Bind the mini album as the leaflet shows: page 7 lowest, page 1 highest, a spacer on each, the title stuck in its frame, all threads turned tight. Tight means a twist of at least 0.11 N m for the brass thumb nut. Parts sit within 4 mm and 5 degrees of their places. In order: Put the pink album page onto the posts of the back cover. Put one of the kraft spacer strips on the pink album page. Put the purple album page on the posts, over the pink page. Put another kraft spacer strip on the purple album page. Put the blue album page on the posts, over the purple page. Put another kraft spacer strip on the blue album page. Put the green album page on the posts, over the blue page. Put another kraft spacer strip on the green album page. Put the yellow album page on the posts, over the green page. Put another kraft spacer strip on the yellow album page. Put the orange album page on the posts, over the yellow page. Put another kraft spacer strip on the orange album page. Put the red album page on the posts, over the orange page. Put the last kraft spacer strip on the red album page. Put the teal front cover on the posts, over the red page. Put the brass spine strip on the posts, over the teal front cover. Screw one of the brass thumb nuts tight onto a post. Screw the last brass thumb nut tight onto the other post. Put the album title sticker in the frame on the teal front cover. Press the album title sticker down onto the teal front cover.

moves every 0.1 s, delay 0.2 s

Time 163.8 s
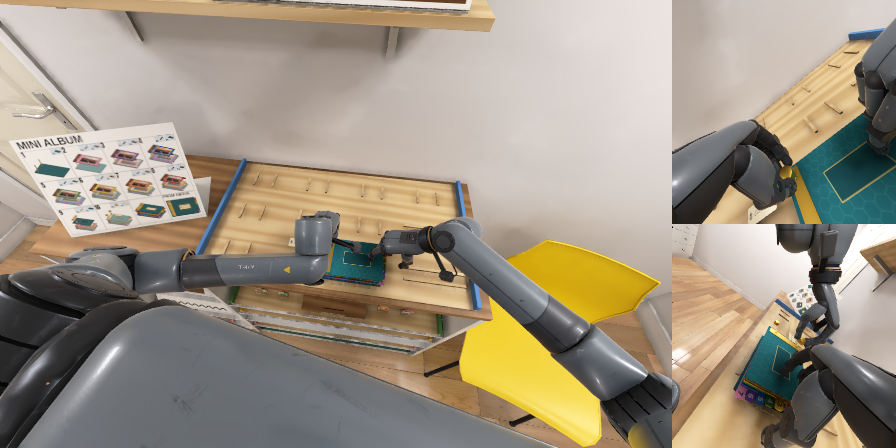C556 R536665328487599504406486530047t517503623i527590624m506544575r487540567e604604243 L497659341499600500486500401014t517468623i525437624m506438624r486457557e407602291 E519556

Lm500504498
Lt501490497
Lt501491497
hold
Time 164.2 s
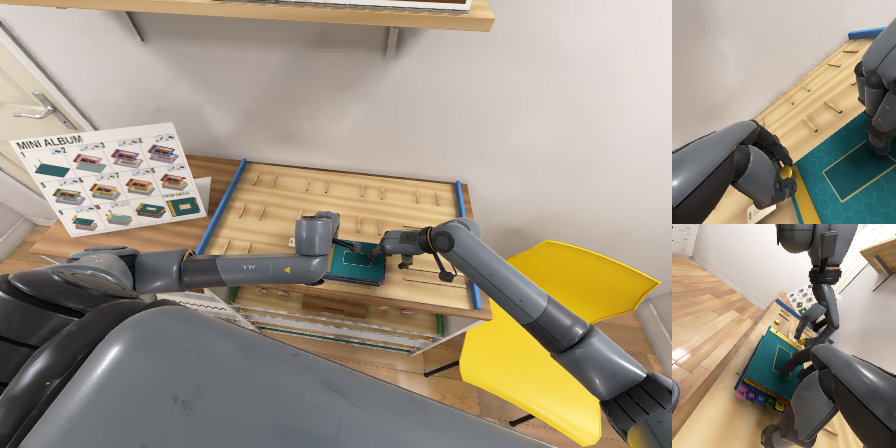C556 R536665328487599504406486530047t517503623i528590624m506544575r487540567e604604244 L497660342499600500486499401014t517468623i525437625m506438624r486457557e408602291 E519556

Ri500499501
L500501500
L500504501
R500500500500500500500 L500507501
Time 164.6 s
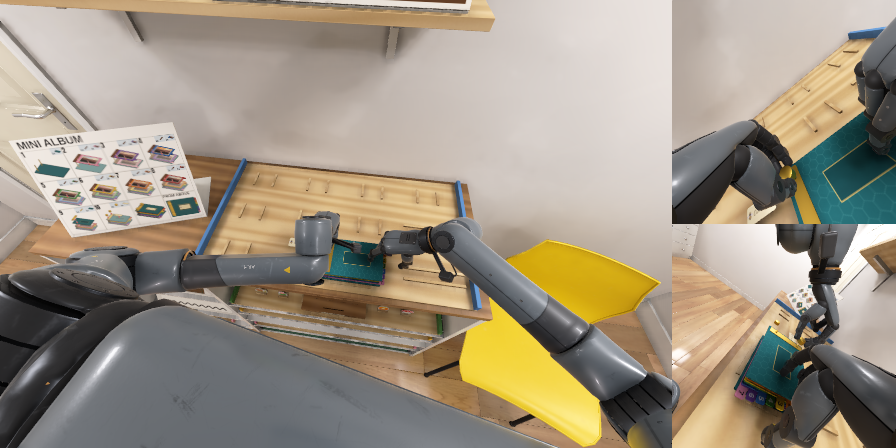C556 R536665328487599504406486530047t517503623i528590625m506544575r487540567e604604243 L497660342499600500486499401014t517468623i525437625m506438623r486457557e407602291 E519556

Ri500499500 L500506500
L500504500
hold
hold
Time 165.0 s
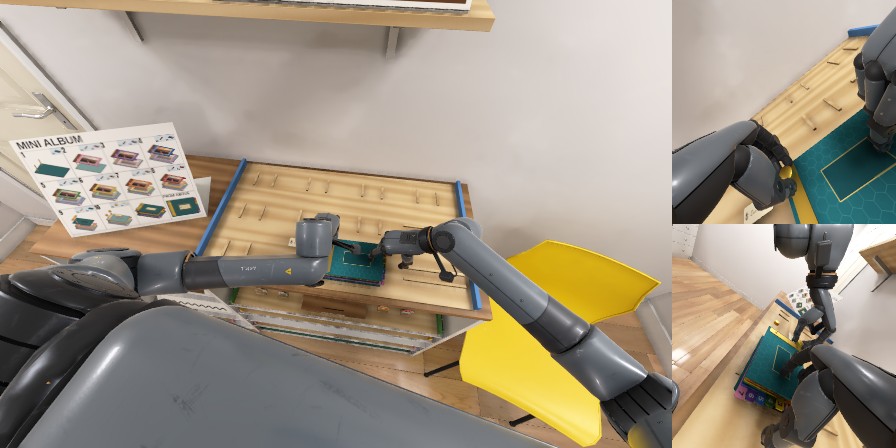C556 R536665328486599504406486530047t517503623i527589625m506544575r487540567e604604243 L497662342499600500486499401014t517468623i525437625m506438623r486457557e408602291 E519556

Ri500499499
hold
R500501500
R500503500i500501500
hold
R500503500
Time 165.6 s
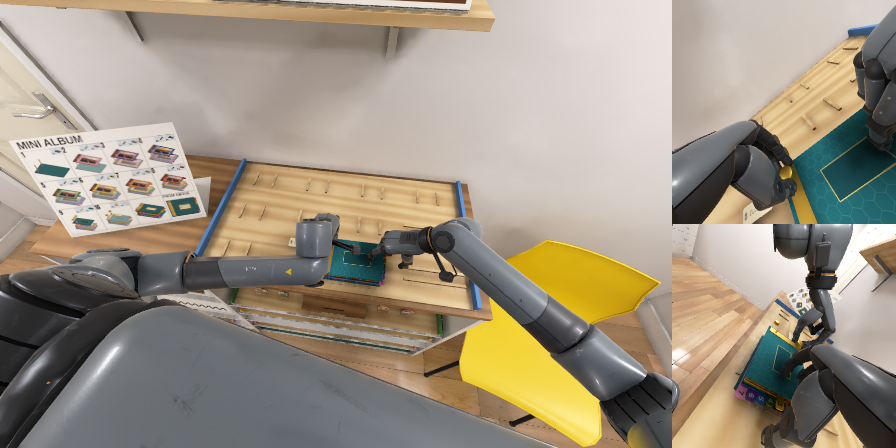C556 R536665328486599504406486530046t517503623i527589624m506544575r487540567e604604243 L497662342499600500486499401014t517468623i525437625m506438623r486457557e408602290 E519556

hold
hold
Ri500501501 L500500500500508499500
R499504500 L500500500500518499500
L500500500500530500500
